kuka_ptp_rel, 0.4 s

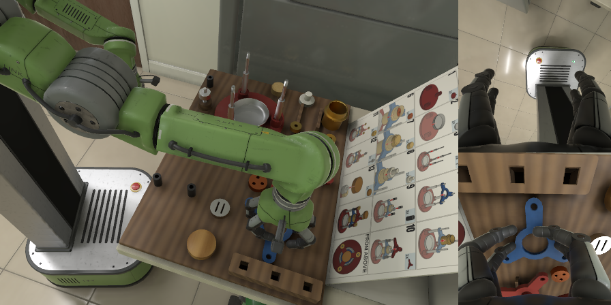R joints 15 20 31 39 145 109 -33, 576 -332 886, 0 0 -100, -96 28 0, 23, tips 18 -34 137, 18 5 129, -18 42 145, -18 -42 144. L joints -16 -32 6 92 158 77 -96, 208 161 696, 0 0 -100, 0 -100 0, 126, tips 18 74 147, 18 -74 147, -18 -74 147, -18 74 147. Torso joints 830. Base. Camera 442 -597 1526, 6 58 -81, 100 -2 6

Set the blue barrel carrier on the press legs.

R: PTP_REL {A1 0.00, A2 0.36, A3 -0.29, A4 -0.25, A5 0.09, A6 -0.19, A7 0.09}
R: GRIP(8.2)
R: SET_thumb({thumb_x 0.0, thumb_y 2.2, thumb_z -0.3})
R: SET_index({index_x 0.0, index_y -0.9, index_z -0.5})
R: SET_middle({middle_x 0.0, middle_y -3.9, middle_z -1.3})
R: SET_ring({ring_x 0.0, ring_y 3.7, ring_z -1.4})
L: PTP_REL {A1 0.00, A2 0.12, A3 0.02, A4 -0.09, A5 -0.04, A6 0.13, A7 -0.05}
